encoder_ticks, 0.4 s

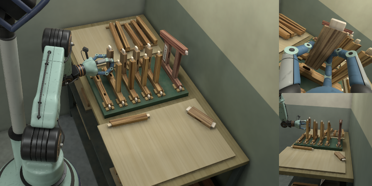R joints -68 56 103 59 -83 70, 408 494 182, 99 15 -3, 16 -99 3, 36, tips 0 -40 147, 7 17 139, -8 17 139. Torso joints 308. Base. Camera -34 -730 1315, 31 62 -72, 92 -39 7
1278,2683,3221,2723,1106,2840,36,0,-40,147,7,17,139,-8,17,139,308,0,0,2048

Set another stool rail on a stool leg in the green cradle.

1281,2715,3185,2724,1096,2857,21,0,-5,133,-2,-2,130,1,-2,130,308,0,0,2048
